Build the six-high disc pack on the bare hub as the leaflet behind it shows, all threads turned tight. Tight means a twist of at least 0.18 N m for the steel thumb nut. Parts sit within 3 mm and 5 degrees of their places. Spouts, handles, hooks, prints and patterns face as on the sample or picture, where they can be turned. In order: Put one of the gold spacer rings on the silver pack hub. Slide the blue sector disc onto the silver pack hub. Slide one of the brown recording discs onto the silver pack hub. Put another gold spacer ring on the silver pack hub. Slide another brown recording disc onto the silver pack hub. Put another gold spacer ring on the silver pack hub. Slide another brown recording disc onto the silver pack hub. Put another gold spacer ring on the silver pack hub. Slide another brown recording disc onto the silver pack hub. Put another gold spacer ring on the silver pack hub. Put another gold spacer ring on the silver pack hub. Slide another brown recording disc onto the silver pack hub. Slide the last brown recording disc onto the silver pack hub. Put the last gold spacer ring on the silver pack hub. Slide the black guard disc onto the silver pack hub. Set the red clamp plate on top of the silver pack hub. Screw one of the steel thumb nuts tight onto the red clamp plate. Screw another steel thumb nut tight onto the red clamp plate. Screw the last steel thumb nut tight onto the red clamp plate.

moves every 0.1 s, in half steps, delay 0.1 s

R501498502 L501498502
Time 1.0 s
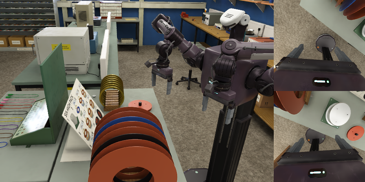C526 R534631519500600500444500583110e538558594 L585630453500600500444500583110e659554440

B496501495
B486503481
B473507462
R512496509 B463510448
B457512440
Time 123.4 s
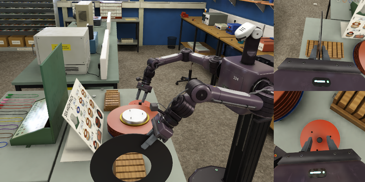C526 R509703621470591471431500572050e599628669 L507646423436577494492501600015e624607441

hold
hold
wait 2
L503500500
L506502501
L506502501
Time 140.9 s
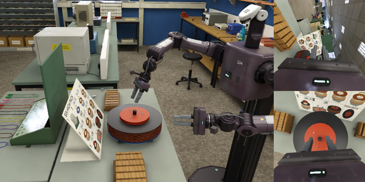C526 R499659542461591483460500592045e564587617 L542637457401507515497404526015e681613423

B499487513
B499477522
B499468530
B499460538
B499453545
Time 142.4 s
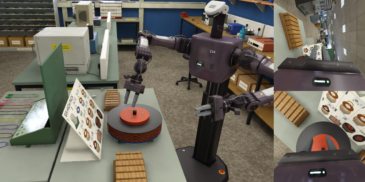C526 R491659526474591466420500560045e511587623 L571637473406507465485404522015e708614512

B499453546
B499460539
B499468531
B499476523
B499485515
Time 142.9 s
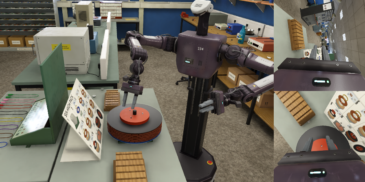C526 R490659520480591462411500546045e494587619 L577637481414507450481404519015e707614542

hold
hold
hold
hold
hold
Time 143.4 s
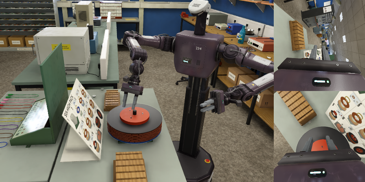C526 R491659518481591462410500544045e492587618 L579637482415507448481404518015e707613547

hold
hold
hold
hold
R500494503500500500497
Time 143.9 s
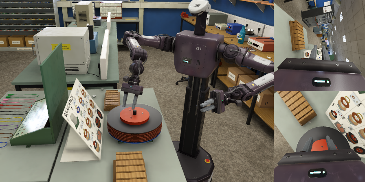C526 R491659519481591462410500544045e492587618 L579637482415507448481404519015e707613547

R498492507500498500500
R491496522501492502500
R483506540504482502500
R471514559505474504500
R465520571506470505500
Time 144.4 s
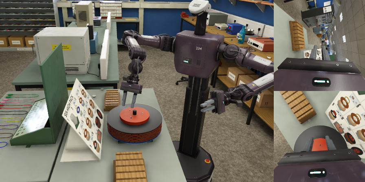C526 R489659523483591462407498538042e490587622 L579637482415507448481404518015e707613547

R461526581509466506500
R459528585509464506500e478504568
R458530588509464506500
R458530591508464504500
R455532593508464504500
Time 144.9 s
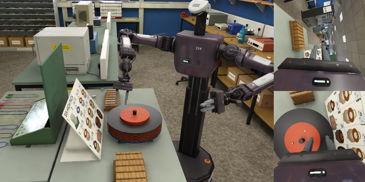C526 R477667547490593465400491502042e482590647 L579637482415507448481404519015e707613547

R455532593508462507500
R455532593509462508500
R455532593509464506500
R455534593509464506500e504508549
R455534593509462506500
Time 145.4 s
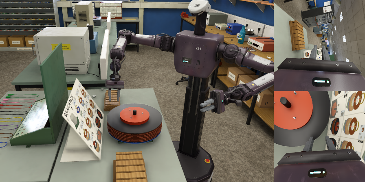C526 R465676569496595470405487470042e481594663 L579637482415507448481404519015e706614547

R455532593509462506500
R455532593509464506500
R455532593509464508500
R455532593509464508500
R455532593509464506500
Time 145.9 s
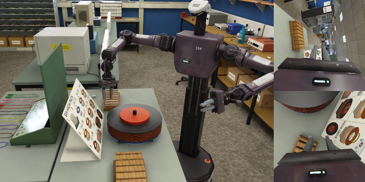C526 R452685595500597477423486438042e483598676 L579637482415507448481404519015e706614547

R455532593509462506500
R455530593508462507500
R455530593508464507500
R453530592509464506500
R453530592509462506500
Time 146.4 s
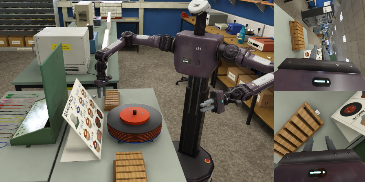C526 R439695621502599485450488415042e485601683 L579637482415507448481404519015e706614547

R453528592509462506500
R455526591511462504500
R456524585510462503500
R460524580508464504500e492516479
R465522571508468504500
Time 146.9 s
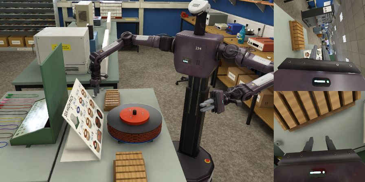C526 R425703646502600494484495401042e485603681 L578637482415507448481404519015e706614547

R472522560507474502500
R480514537504482502500
R489510523502488503500
R497510512
R500510507501498502500
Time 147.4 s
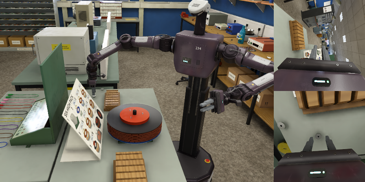C526 R418709659501600499506499400042e483606677 L578637482415507448481404519015e706614547

R502510503
R503508500
R503504500
R503500500
hold
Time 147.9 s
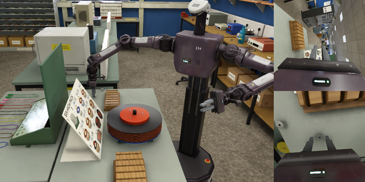C526 R418712660500600500507500400042e483607676 L578637482415507448481404519015e706614547

hold
hold
hold
R506496498
hold
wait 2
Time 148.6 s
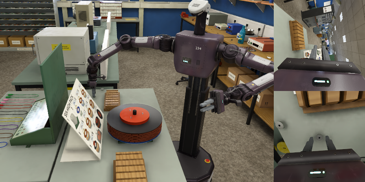C526 R418712660500600500507500400042e483607676 L578637482415507448481404519015e706614547

R504506499
R506516498
R506520498
R504520499
hold
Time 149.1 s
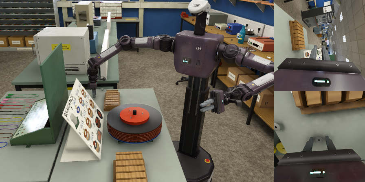C526 R419716659500600500507500400042e483609675 L578637482415507448481404519015e706614547

R503500500
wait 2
R503498500500500500460
R503498500500500500460
R503498500500500500460
hold
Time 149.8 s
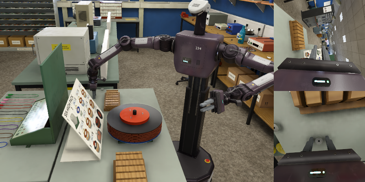C526 R419717659500600500507500400042e483609674 L578637482415507448481404519015e706614547

R503498500500500500460
hold
hold
hold
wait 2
R503488500
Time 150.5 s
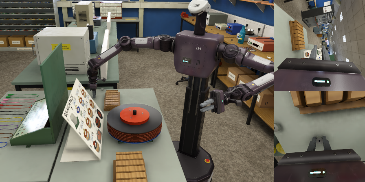C526 R419717659500600500507500400023e483609674 L578637482415507448481404519015e706614547

R503476500
R506464495500496500500
R513458488501490502500
R524458472500484503500
R534462455500476503500
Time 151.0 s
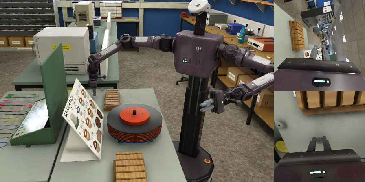C526 R420709657499600500512500401023e484606678 L578637482415507448481404519015e706614547

R541464445500468503500
R548466437500464503500
R552468432500462503500
R552468429500462503500
R554468425498462504500
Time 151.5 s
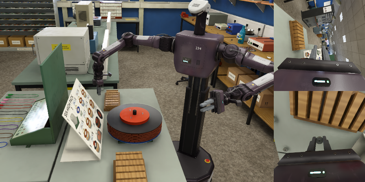C526 R432700640496600499543501410023e486604686 L579637482415507448481404519015e706614547

R556468424498462504500
R556468424500464503500
R557470423500464503500
R557472423500462503500
R556470421498462504500e485484464 Le499504498
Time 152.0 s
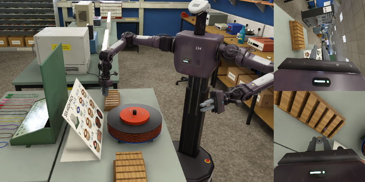C526 R447692619493600497572503431023e486603684 L579637482415507448481404519015e706614547

R557470423500462503500
R557468423500462503500
R557472423500462503500
R557472423498464504500
R557472423498464504500
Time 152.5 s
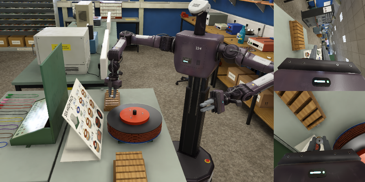C526 R462684597491599494592505461023e482599673 L579637482415507448481404519015e706614547

R557474423500462503500
R556478421500462503500e495476426
R554480422501462502500e499474421
R554478425503462500500e505468416
R552478426503464500500e513464413
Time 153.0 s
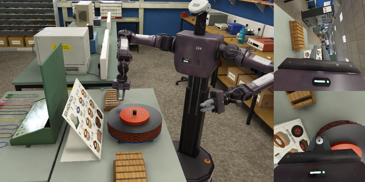C526 R478678575492599491600508497023e481593655 L579637482415507448481404519015e706614547

R549476429506464498500e521460410
R548472434508464494500e528460410
R542472442508468494500
R533476453509474496500
R523482471506482495500
